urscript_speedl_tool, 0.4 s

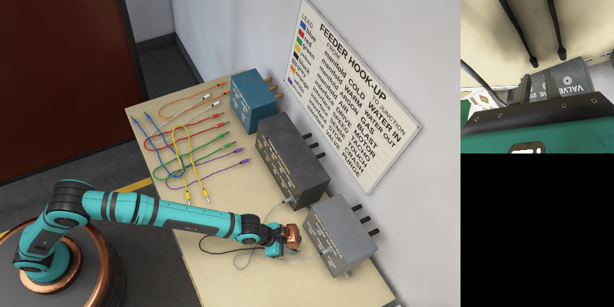R 259 1309 419, 76 65 -7, 9 0 100, 26. Camera 1352, 2 85 53, 100 -3 0

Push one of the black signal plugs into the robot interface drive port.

speedl(in_tool([0.023, 0.000, 0.017, 0.00, 0.00, 0.00]), a=5)
rq_move(194)
